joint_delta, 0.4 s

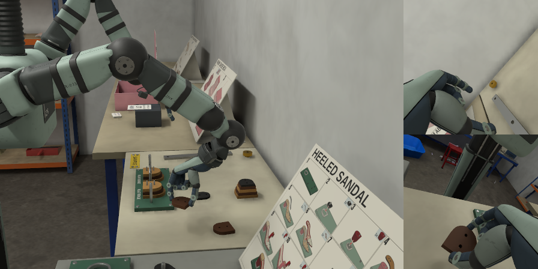R joints 114 7 7 69 -3 -85 -135, 469 -220 71, -18 -24 -95, -80 60 0, 27, tips 13 11 105, 13 65 105, 5 36 57, -8 34 51. L joints 152 10 -3 133 -2 37 -11, 510 230 163, 33 0 -94, -94 0 -33, 40, tips 13 -3 104, 13 -75 105, 5 -36 62, -8 -34 55. Torso joints 691. Base. Camera 392 -1196 553, 12 94 -31, 99 -13 1

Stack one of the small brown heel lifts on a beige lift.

R546686674655610689759485t501516498i501485497m500500496r500500497 L500499500500501500501501t500500500i500499500m500500500r500500500 B500500500
